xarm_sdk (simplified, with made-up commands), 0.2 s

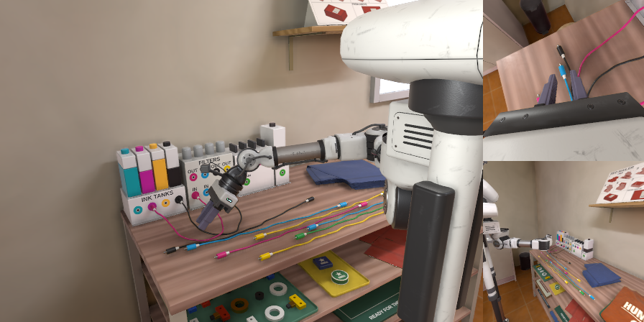R 748 203 75, 15 65 -75, 98 -22 0, 27. Base. Camera -79 507 532, 84 -45 -31, -49 -87 -6
arm.set_servo_cartesian([748.0, 202.8, 75.2, 179.9, -41.8, 77.4])
arm.set_gripper_position(207)
base.move(0.0, 0.0, 0.0)

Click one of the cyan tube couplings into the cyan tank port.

arm.set_servo_cartesian([744.8, 196.5, 68.2, 179.9, -41.8, 82.4])
base.move(0.1, -0.3, 0.0)
